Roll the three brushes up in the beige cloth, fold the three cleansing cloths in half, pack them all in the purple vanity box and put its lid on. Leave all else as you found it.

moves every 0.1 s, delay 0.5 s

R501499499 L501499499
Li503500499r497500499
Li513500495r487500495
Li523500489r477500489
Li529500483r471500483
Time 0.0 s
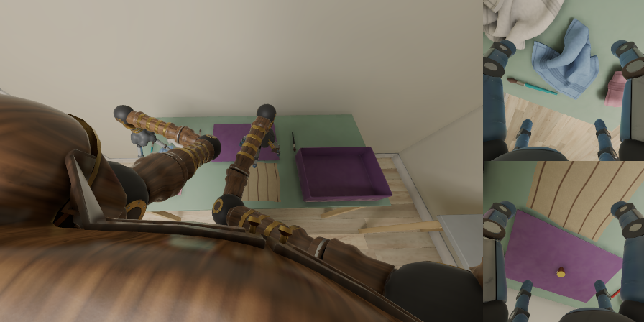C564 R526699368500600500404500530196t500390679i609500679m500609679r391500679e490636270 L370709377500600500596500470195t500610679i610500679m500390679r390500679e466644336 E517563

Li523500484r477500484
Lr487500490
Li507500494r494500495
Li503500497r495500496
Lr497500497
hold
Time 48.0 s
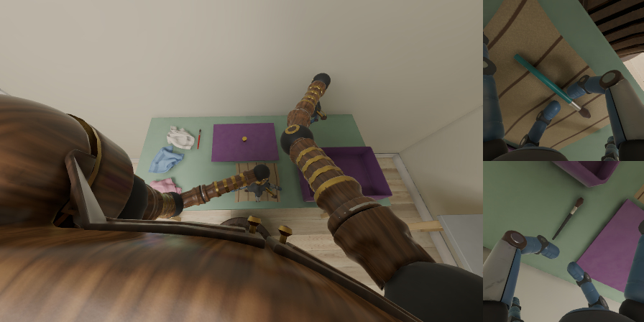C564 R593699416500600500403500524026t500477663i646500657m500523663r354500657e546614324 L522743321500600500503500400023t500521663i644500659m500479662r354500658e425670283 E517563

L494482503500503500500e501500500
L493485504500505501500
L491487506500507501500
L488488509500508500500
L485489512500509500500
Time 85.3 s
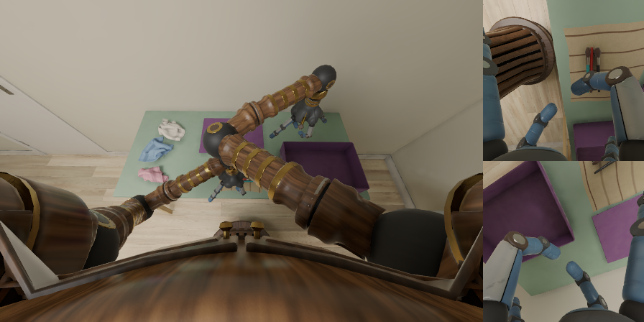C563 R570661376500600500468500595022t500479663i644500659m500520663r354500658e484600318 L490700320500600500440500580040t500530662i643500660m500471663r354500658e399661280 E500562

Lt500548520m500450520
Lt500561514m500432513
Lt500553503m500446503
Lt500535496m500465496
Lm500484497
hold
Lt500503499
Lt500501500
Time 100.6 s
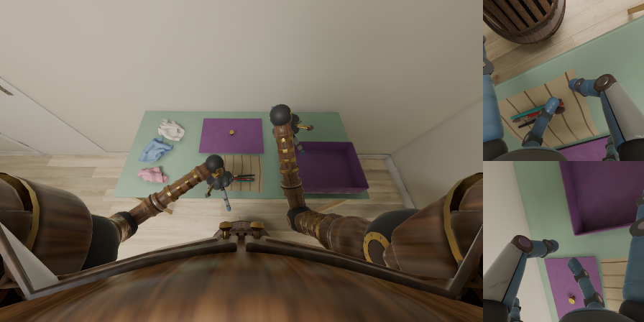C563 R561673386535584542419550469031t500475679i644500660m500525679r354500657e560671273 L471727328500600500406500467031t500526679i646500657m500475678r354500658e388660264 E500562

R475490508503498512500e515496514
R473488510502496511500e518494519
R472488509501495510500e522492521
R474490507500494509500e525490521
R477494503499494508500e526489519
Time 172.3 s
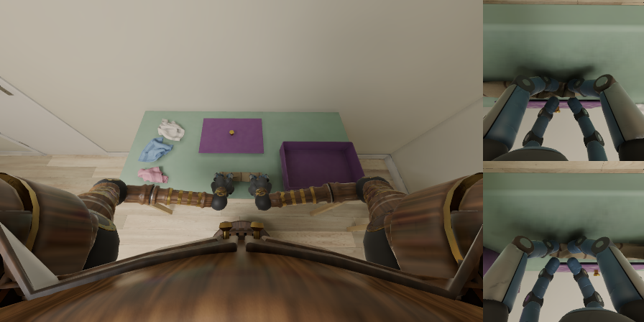C563 R526739340501576565430454554029t500475679i524500678m500524678r476500679e620644293 L474740343501573568429548449031t500525679i526500679m500475679r475500679e379645292 E500562

hold
L500499499t500501500i501500500m500499500r499500500
R500497498499500500500t500499500i501500500m500501500r499500500 L500497497499500500500
R499494495497500500500t500498500i502500500m500502500r498500500 L500495495497500500500t500502500i502500500m500498500r498500500
R500491493495500500500 L500492493495500500500t500501500i502500500
R500489492495500500500t500498500i503500500m500503500r498500500 L500489492494500500500t500502500i503500500m500498500r497500500
R500488493494500500500i502500500 L499488492494500501500i502500500
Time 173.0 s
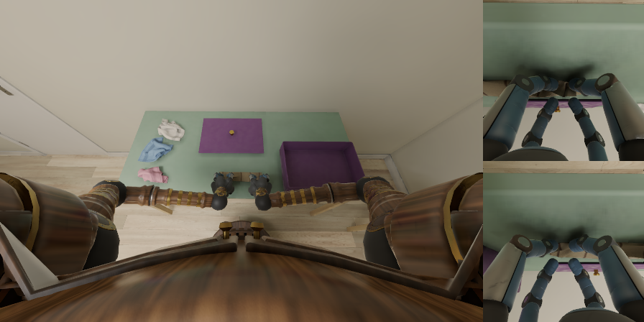C563 R526739340501576565430454554034t500473679i527500679m500526679r473500679e620643293 L474739343500573568429548449034t500527679i526500679m500473679r474500679e379645290 E500562

R500488494494500500500t500498500i502500500m500502500r498500500 L499488492494500501500t500502500i502500500m500498500
R501487495494500500500 L499487494493500500500
R502487496493500500500t500498500i502500500m500502500r498500500 L498486496493500500500t500501500i502500500m500498500r498500500
R503486497492500500500 L497486496492500500500t500501500i501500500
R503485498491500500500t500498500e506487509 L497485497492500500500t500501500i502500500
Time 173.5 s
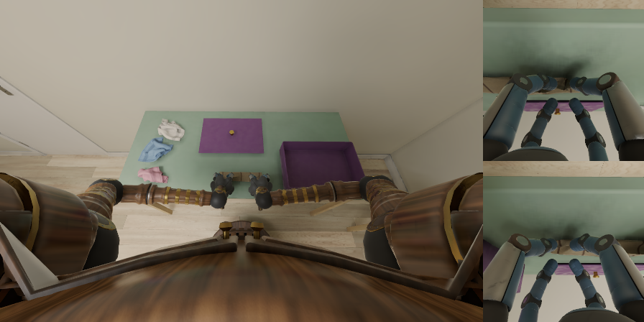C563 R525735337500580560430458557038t500471679i529500679m500529679r471500679e622642294 L473735340500578562429544445039t500529679i529500679m500471679r471500679e377643291 E500562

R503484498491500500500t500499500i501500500r499500500e506487510 L497485498492500500500t500501500i501500500m500499500
R503485498492500500500t500499500i502500500m500502500r498500500 L496485498492500500500t500502500i502500500m500498500r499500500
R503487498492500500500t500499500 L496487498492500500500i501500500
R502488499493500500500t500498500 L497488498492500500500i502500500m500498500r498500500
R502491499494500500500i501500500 L498491499493500500500t500501500i501500500
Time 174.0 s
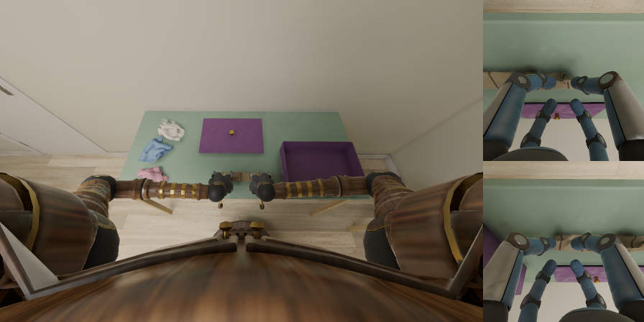C563 R527728335500588548430466563043t500469679i531500679m500531679r469500679e625638296 L472729337500586551429536440043t500531679i531500679m500469679r469500679e373639293 E500562

R501494499495500500500 L499494499495500500500
R501497499497500500500
hold
L500499499
hold
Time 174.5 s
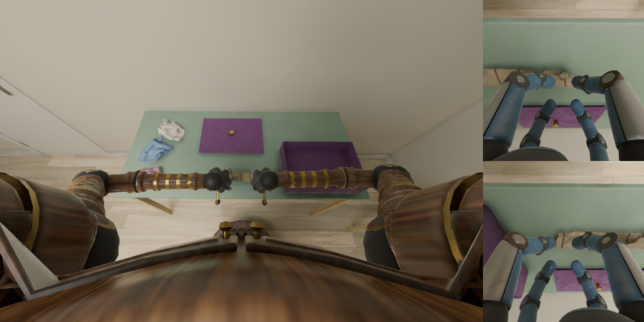C563 R528721334500594535430475567047t500467679i533500679m500533679r467500679e629632299 L470722336500593537429527435047t500533679i533500679m500467679r467500679e370634296 E500562

hold
hold
L499500500
R500500499
hold
L500500499
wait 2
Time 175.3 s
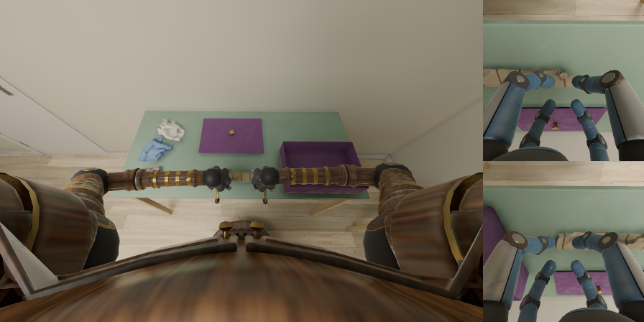C563 R528720333500595531430478568048t500466679i534500679m500533679r467500679e629631300 L470721335500594535429524434048t500534679i534500679m500466679r466500679e370633297 E500562

R499500500499500500500t500498500i503500500m500503500r497500500 L498499500499503501500t500502500i502500500m500498500r498500500
R497500501498500500500 L495499500497507502500t500503500i503500500m500497500r497500500
R495500502497500500500t500496500i505500500m500505500r495500500 L490499501497509502500i503500500
R493500502496500500500t500498500i502500500m500503500r497500500 L486499503497510502500t500502500i503500500m500497500r497500500
R491501503496500500500t500495500i504500500m500505500r495500500 L482499503496512503500t500502500i503500500
R489501503496500499500t500498500i502500500m500502500r498500500 L479499504496513503500t500503500i503500500m500497500r497500500
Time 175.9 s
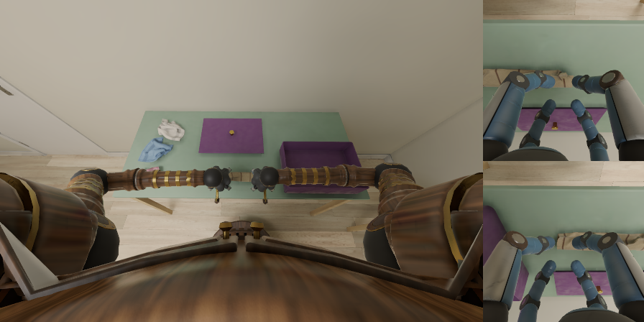C563 R528720333500595531430478568048t500466679i534500679m500533679r467500679e629631300 L470721336500594534428524435048t500534679i534500679m500466679r466500679e369633297 E500562

R489501504496500499500t500495500i505500500m500505500r495500500 L477499505496513503500i503500500r497500500
R488501504496500500500t500498500i503500500m500502500r498500500 L475499505495514504500t500503500m500497500r497500500
R489502504496500501500t500495500i506500500m500506500r494500500 L475499505495514504500i503500500m500497500r497500500
R489502503496500500500t500498500i502500500m500502500r498500500 L475499505495514503500t500503500m500497500r497500500
R489502503496500500500t500495500i505500500m500506500r494500500 L476499505495515503500i503500500
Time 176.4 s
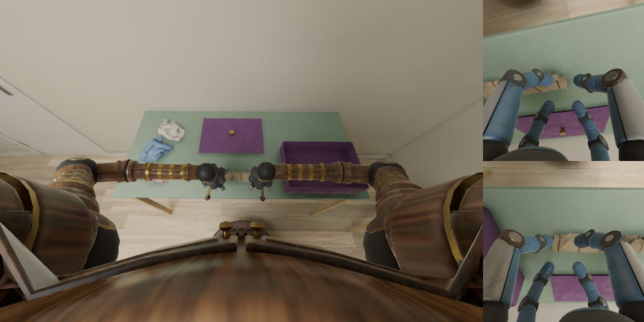C563 R525721335500597525430483569059t500461679i539500679m500539679r461500679e626632302 L463721337501596528416516449056t500538679i538500679m500462679r462500679e365624302 E500562

R488502503497500500500t500498500i502500500m500502500r498500500 L477499505495515504500t500503500i503500500m500497500r497500500
R487502504497500500500t500494500i506500500m500506500r494500500 L480499505496514504500
R486503504497500501500t500498500i502500500m500502500r498500500 L482499506496513503500t500503500i503500500m500497500r497500500
R485503504496500501500t500495500i506500500m500506500r494500500 L484499505496513502500
R485504504496500500500t500498500i502500500m500502500r498500500 L486500504497513501500t500503500i503500500m500497500r497500500e499484505
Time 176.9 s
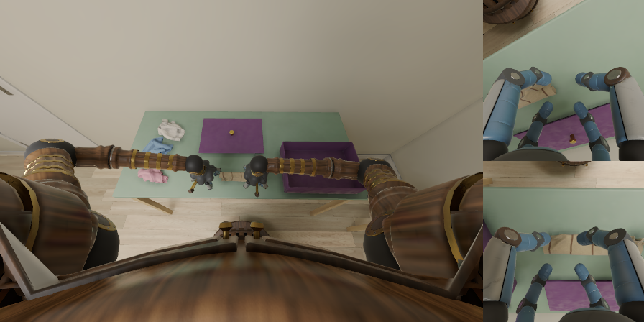C563 R518723337501599517430489570069t500456679i544500679m500544679r456500679e619634306 L450721340502598520404507472064t500542679i542500679m500458679r458500679e358606308 E500562

R485504503497500500500t500495500i506500500m500505500r494500500 L486502504498513501500i502500500m500498500e495493497
R485504503497500500500t500498500i502500500m500502500r498500500 L485503504498514501500t500502500i502500500m500498500r498500500e493499492
R486505503497500500500t500495500i506500500m500506500r495500500 L484503504498515501500e493501491
R487505503497500501500t500498500i502500500m500502500r498500500 L485505505498514501500t500502500i502500500m500498500r498500500e494502492
R489505503498500501500t500494500i506500500m500506500r494500500 L486506505498514501500e496504493
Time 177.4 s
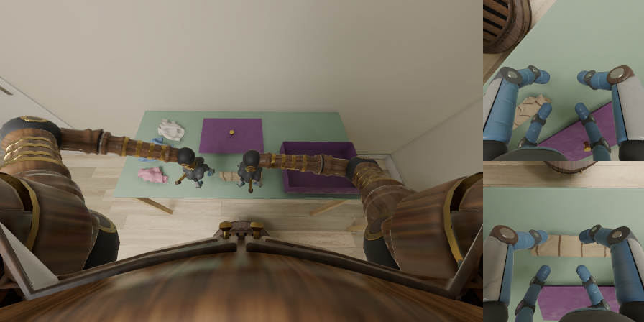C563 R511724339501600509430494571082t500450679i550500679m500550679r450500679e612637310 L439721343500599513400501498071t500546679i546500679m500455679r455500679e357591315 E500562

R492505502498500501500t500498500i502500500m500502500r498500500 L487506504498514501500t500502500i503500500m500497500r497500500e497505493
R494505501498500500500t500495500i506500500m500506500r494500500 L487506503498514501500i502500500e497506493
R497505501498500500500i504500500r496500500 L487506503498514501500t500502500i502500500m500497500r498500500e497507493
R499506499t500497500 L488506503498514501500e498509493
R501507500t500498500 L489506504499513502500t500502500i502500500m500498500r498500500e499510493
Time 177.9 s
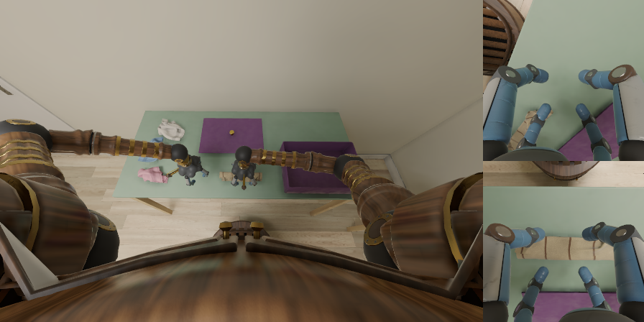C563 R503727342501600503430498571092t500444679i556500679m500556679r445500679e603640313 L431724346502600508403500525077t500549679i548500679m500452679r452500679e354589311 E500562

R501507499i501500500r498500500 L491506503499512501500e499511493
R501508499i501500500r499500500 L492506502498512501500t500502500i503500500m500498500r497500500e499511493
R501508499r499500500 L493504501498511501500i502500500e502507499
R501507499t500499500i502500500m500502500r499500500 L494503502499510501500t500502500i502500500m500498500r498500500
R501505498 L497502501499509501500t500502500e503499505
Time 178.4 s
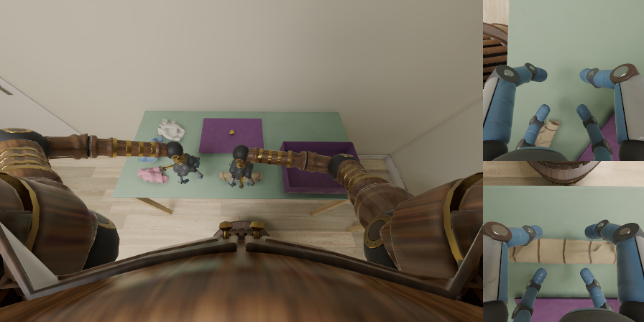C563 R500731342501600500430501571103t500439679i561500679m500561679r439500679e599641314 L424728348502600503413500550083t500551679i551500679m500448679r449500679e351592306 E500562

R501503499i501500500 L499501500499507501500i501500500
R501501499 L500500500e502503501
L500499499500501500500
hold
L501499499
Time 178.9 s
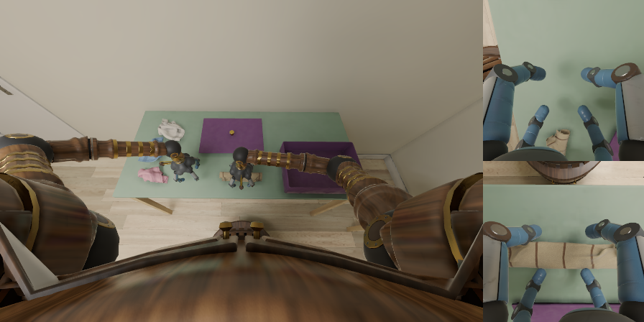C563 R500735342501600500430501571105t500438679i563500679m500562679r438500679e598642313 L419731350500600500426500567088t500554679i554500679m500446679r446500679e351595304 E500562

hold
hold
R502499500 L502498499
L503498499
hold
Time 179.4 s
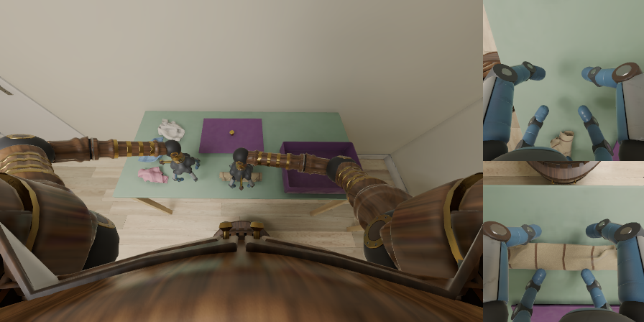C563 R500736342501600500430500571107t500437679i563500679m500563679r437500679e597643313 L419731350500600499429501571090t500555679i554500679m500446679r446500679e351596304 E500562

hold
hold
R501499496
R501500493
R501501494
R501502496
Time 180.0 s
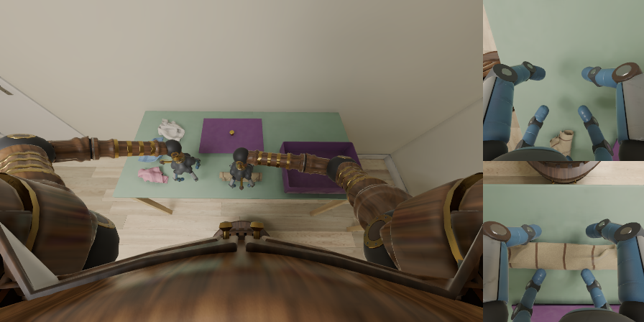C563 R500736342501600500430500571107t500437679i563500679m500563679r437500679e598642313 L419731350500600499429501571090t500555679i554500679m500446679r446500679e351596304 E500562

R501503497
R501503498
R501502497
R501501495
R501500493
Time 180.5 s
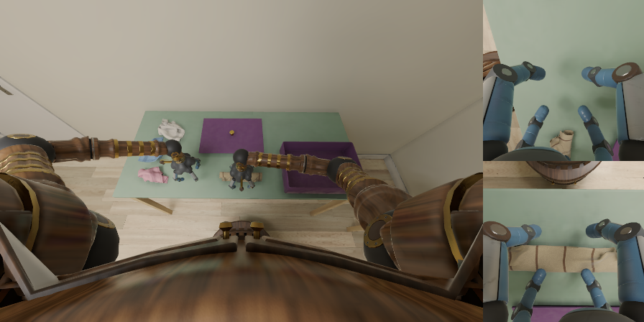C563 R500736341501600500430500571107t500437679i563500679m500563679r437500679e598643312 L419731350500600499429501571090t500555679i554500679m500446679r446500679e351596304 E500562

R500499492
R500499491
R501500491
R501500492
R501500493
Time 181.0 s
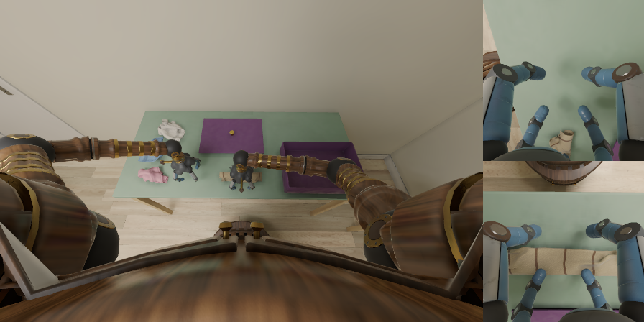C563 R501738339501600500430500571107t500437679i563500679m500563679r437500679e598644311 L419731350500600499429501571090t500555679i554500679m500446679r446500679e351596304 E500562

R501500494
R501499496e500498503
R501499497
hold
hold
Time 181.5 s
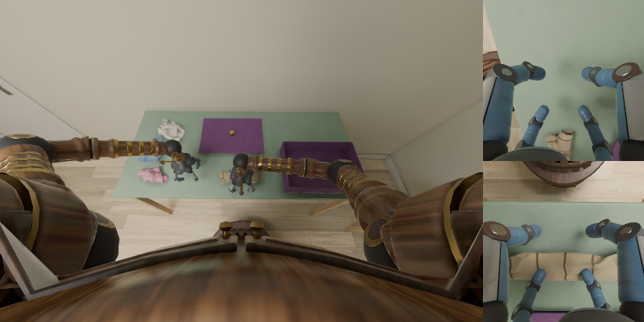C563 R500738335500600500430500571107t500437679i563500679m500563679r437500679e599645310 L419731350500600499429501571090t500555679i554500679m500446679r446500679e351596304 E500562

hold
R501500499
R501500497
R501501495
R501502494
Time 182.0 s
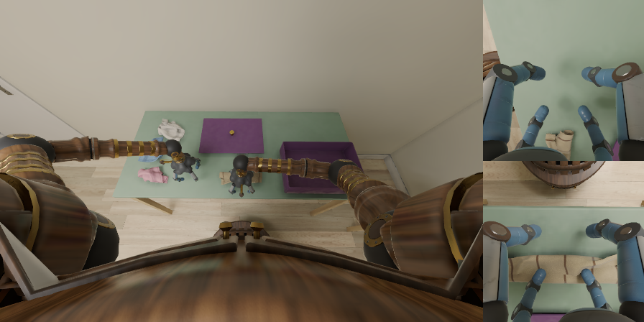C563 R500738334501600500430500571107t500437679i563500679m500563679r437500679e599644310 L419731350500600499429501571090t500555679i554500679m500446679r446500679e351596304 E500562

R501503493
R501502492
R501502493
R501502493
R500501493
R500501493
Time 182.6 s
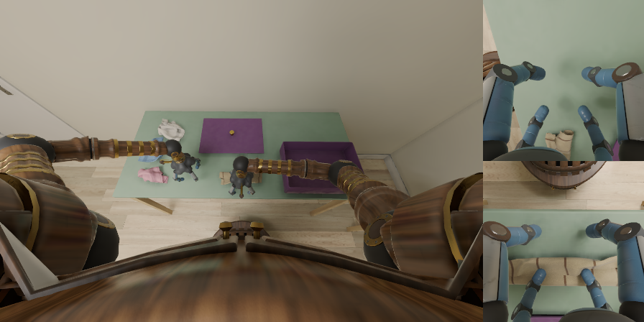C563 R500739332501600500430500571107t500437679i563500679m500563679r437500679e599645309 L419731350500600499429501571090t500555679i554500679m500446679r446500679e351596304 E500562

R501501492
R501501492
R501500492
R501500492
R501500493
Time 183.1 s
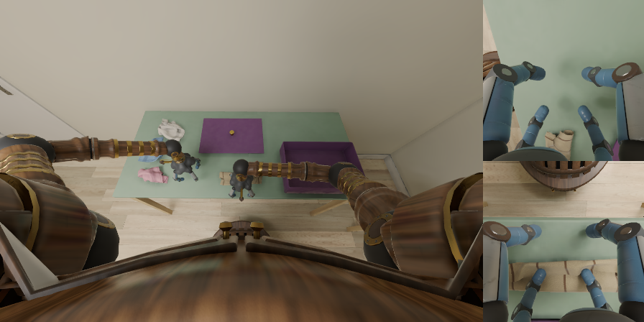C563 R500740328500600500430500571107t500437679i563500679m500563679r437500679e599646308 L419731350500600499429501571090t500555679i554500679m500446679r446500679e351596304 E500562

R501500495
R501500496
R501500496
hold
hold
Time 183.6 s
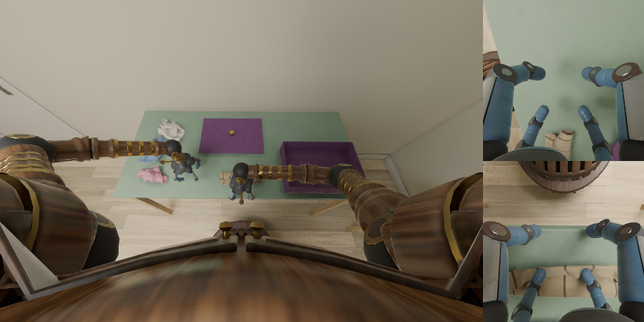C563 R500741325500600500430500571107t500437679i563500679m500563679r437500679e600647307 L419731350500600499429501571090t500555679i554500679m500446679r446500679e351596304 E500562

hold
R501500498
R501500495
R501500493
R501500491
R501500492
R500499493t500501500i499500500m500498500r501500500
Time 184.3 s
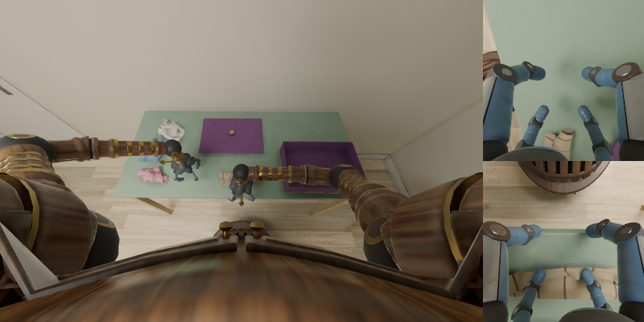C563 R500741323501600500430500571107t500437679i563500679m500563679r437500679e600647306 L419731350500600499429501571090t500555679i554500679m500446679r446500679e351596304 E500562

R501497495m500499500
R501494497t500502500i498500500m500498500r502500500
R501490499t500504499i495500499m500495499r505500499
R501487499t500502500i498500500m500497500r502500500
R501487498t500503500i496500500m500496500r503500500
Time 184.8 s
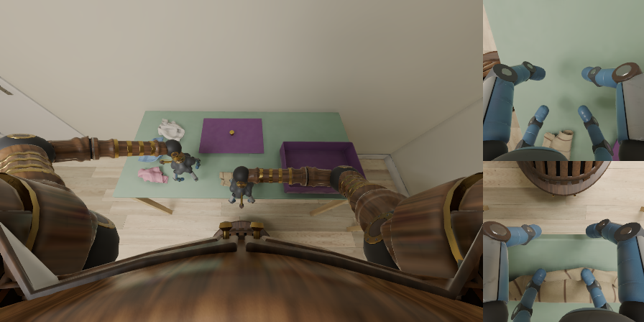C563 R500741320500600500430500571107t500437679i563500679m500563679r437500679e601648305 L419731350500600499429501571090t500555679i554500679m500446679r446500679e351596304 E500562

R501489499i498500500m500499500
R500492503t500503499i495500499m500495499r505500499
R501494507t500502500i498500500m500498500r501500500
R501495512t500502500i497500500m500496500r503500500
R501495518t500507499i491500499m500491498r509500499
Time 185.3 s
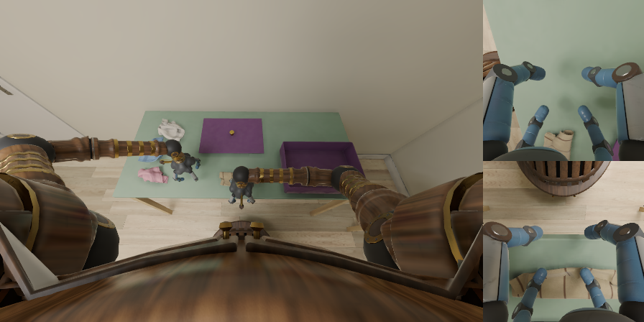C563 R500737319500600500430500571099t500441679i560500678m500559679r441500678e601647305 L419731350500600499429501571090t500555679i554500679m500446679r446500679e351596304 E500562

R501496522t500501500i499500500m500498500r501500500e497493511
R501496523t500506499i492500498m500491498r508500498
R501496525t500500501i501500501m500502501r499500501
R501497525t500502500i496500500m500496500r504500500
R501498523t500500501i501500502m500502502r499500502
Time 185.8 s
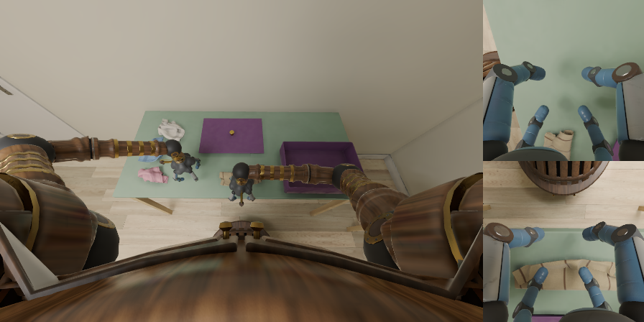C563 R500733322500600500430500571092t500444679i556500678m500556679r444500678e602646307 L419731350500600499429501571090t500555679i554500679m500446679r446500679e351596304 E500562

R501498520t500503500i496500500m500496500r503500500
R501500517t500508498i490500497m500490497r509500497
R501502515t500501500i498500500m500498500r502500500
R501504514i503500501m500503501r498500501
R501505514t500498501i505500502r496500502
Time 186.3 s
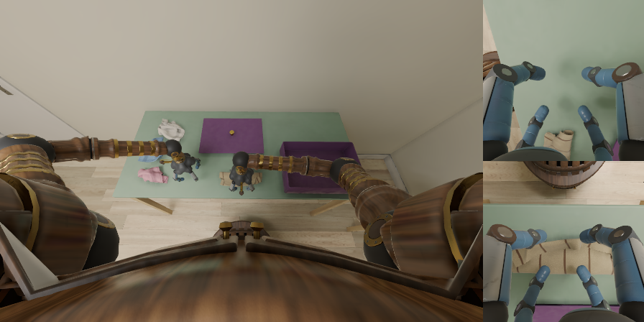C563 R500731335501600500430501571082t500448678i550500678m500550678r449500678e600643312 L419731350500600499429501571090t500555679i554500679m500446679r446500679e351596304 E500562

R501505512
R501505510i500500501m500501500r501500500
R501504507t500502500i495500499m500495499r504500499
R501503504t500501500i499500500m500499500r501500500e497497505
R501501502e498497504
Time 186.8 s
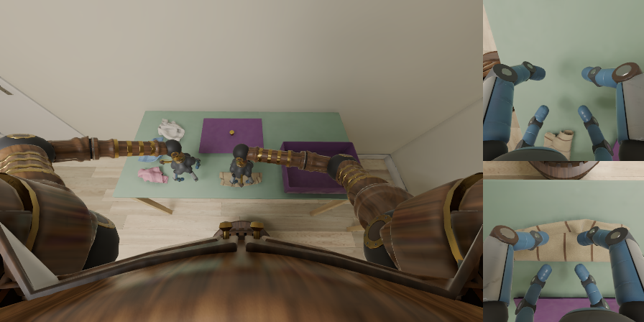C563 R501732345501600499430501571074t500452678i546500678m500546678r453500678e598641314 L419731350500600499429501571090t500555679i554500679m500446679r446500679e351596304 E500562

hold
hold
Ri501500500m500501500
Rr499500500
R499502498
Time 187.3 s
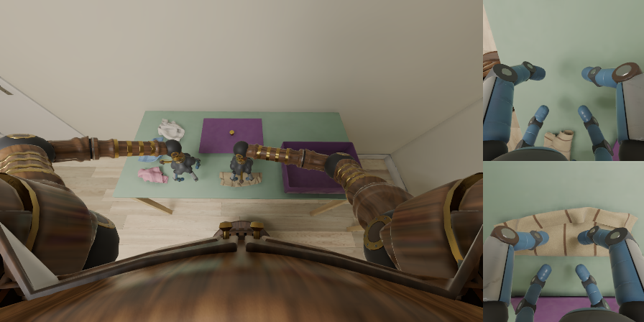C563 R500735350501600500430501571074t500453678i546500679m500546678r454500678e596641316 L419731350500600499429501571090t500555679i554500679m500446679r446500679e351596304 E500562

R496504497
R495506496
R496507497
R498507497
R500506498
R501505499
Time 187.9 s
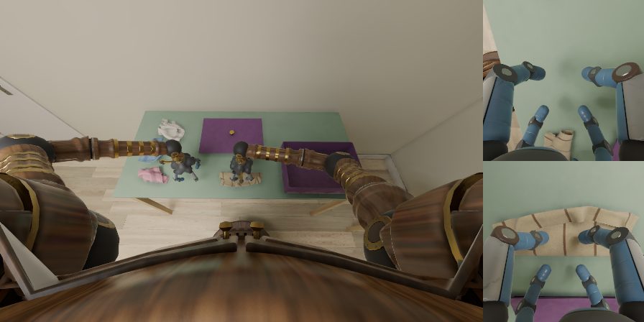C563 R500736351501600500430501571075t500453678i548500679m500548679r452500679e595641316 L419731350500600499429501571090t500555679i554500679m500446679r446500679e351596304 E500562

R501505499
R501505499
R501504499
R501502499
R501501499
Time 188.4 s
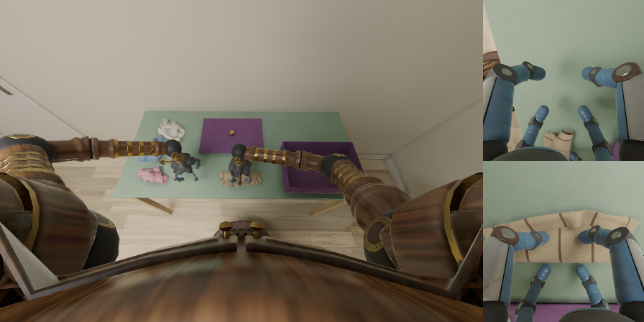C563 R498740350501600500430501571075t500453678i548500679m500548679r452500679e593642315 L419731350500600499429501571090t500555679i554500679m500446679r446500679e351596304 E500562

R501501499
hold
hold
hold
Rt500501500i498500499m500498499r502500499
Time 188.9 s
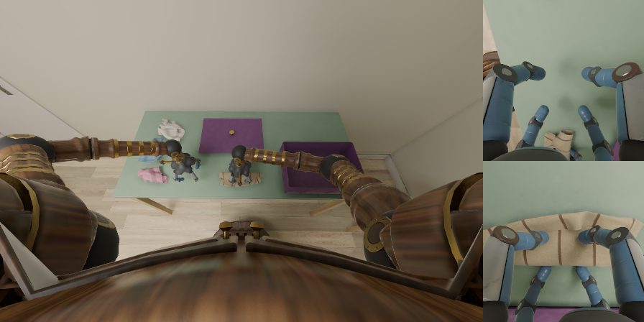C563 R498742350501600500430500571075t500453678i548500679m500548679r452500679e592643315 L419731350500600499429501571090t500555679i554500679m500446679r446500679e351596304 E500562

Rt500505499i492500498m500492498r508500498
Rt500508497i486500496m500487496r513500496
Rt500509497i486500496m500486496r514500496
Rt500508498i489500497m500489497r511500497
Ri491501498m501491498
Rt500504500i492502498m502492498r505500499
R502501499t500503500i492502498r504500500
Rt500504499i491503497m503492498r505500499
